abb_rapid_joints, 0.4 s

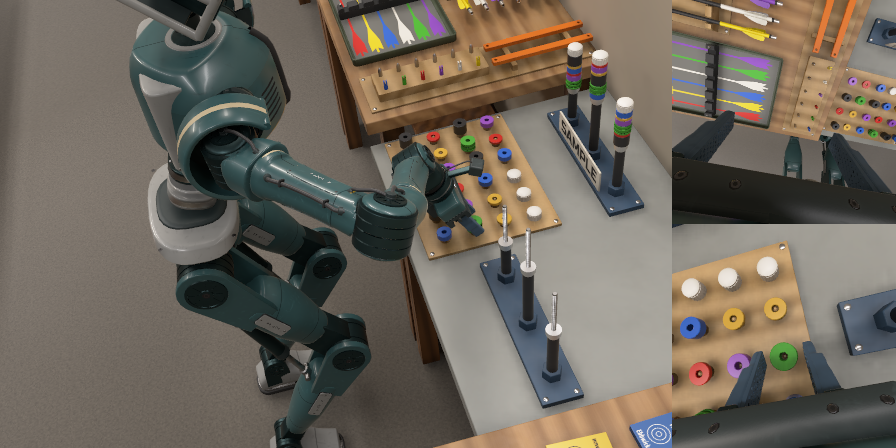R joints 95 55 -123 125 -137 59 88, 442 -218 825, 48 1 -88, 0 -100 -1, 44. L joints 136 38 -123 69 -57 102 -156, 508 303 1176, 0 0 -100, 0 -100 0, 110. Torso joints 360. Base. Camera 139 -1327 2049, 3 70 -72, 97 -20 -16
T_ROB_R: MoveAbsJ [94.5,54.7,-122.7,124.6,-137.1,59.2,88.1], vmax, fine, tool0;
T_ROB_R: g_MoveTo 43.5;
T_ROB_L: MoveAbsJ [136.1,37.8,-122.5,68.7,-57.2,101.9,-156.0], vmax, fine, tool0;
T_ROB_L: g_MoveTo 110.0;
Set_torso [359.8];
Set_base [0.0,0.0,0.0];

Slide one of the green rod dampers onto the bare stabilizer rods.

T_ROB_R: MoveAbsJ [94.2,54.0,-124.0,123.9,-138.6,58.1,89.4], vmax, fine, tool0;
